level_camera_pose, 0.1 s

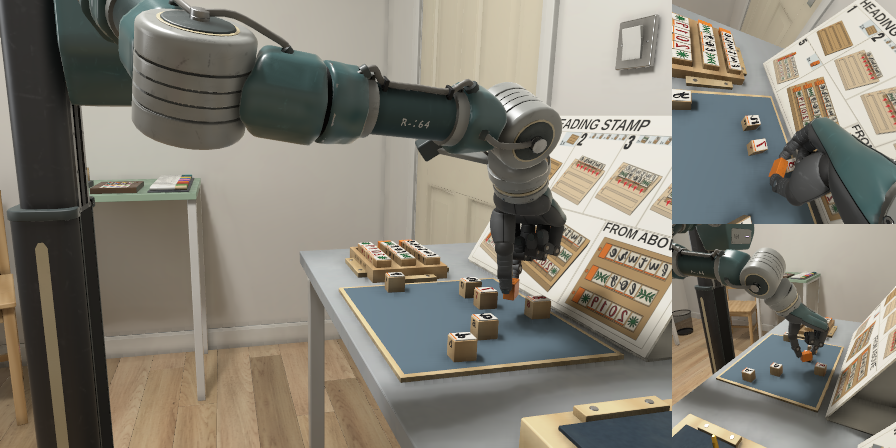R 225 204 650, -1 100 0, 53 1 85, 10, tips 15 29 124, 15 64 125, 6 44 68, -10 40 60, -21 40 54. Base. Camera 263, 0 20 98, 100 0 0
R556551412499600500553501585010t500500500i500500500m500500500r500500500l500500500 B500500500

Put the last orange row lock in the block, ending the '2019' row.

R554547415499600500556500583000t502520493i503482493m500500497r500501498l500501498
